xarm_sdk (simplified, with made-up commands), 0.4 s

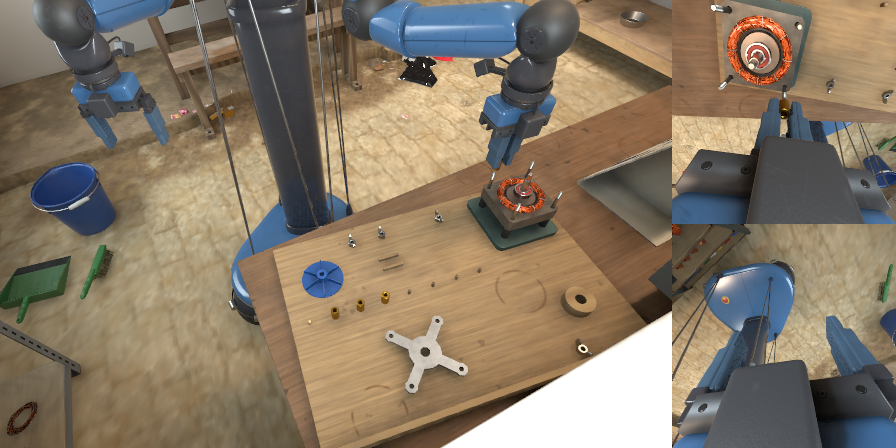R 215 -245 181, 0 0 -100, 0 -100 0, 94. L 307 431 155, 0 0 -100, 27 -96 0, 13. Base. Camera 812 155 635, -62 -3 -79, 3 100 -6
right.set_servo_cartesian([215.4, -244.6, 180.7, -179.9, -0.1, 0.0])
right.set_gripper_position(850)
left.set_servo_cartesian([306.7, 430.9, 155.0, -180.0, -0.1, 15.5])
left.set_gripper_position(118)
base.move(0.0, 0.0, 0.0)

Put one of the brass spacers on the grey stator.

right.set_servo_cartesian([215.4, -244.5, 180.7, -179.9, -0.1, 0.0])
left.set_servo_cartesian([307.1, 431.3, 133.6, -180.0, -0.1, 15.5])
left.set_gripper_position(73)
base.move(-0.2, 0.0, 0.0)
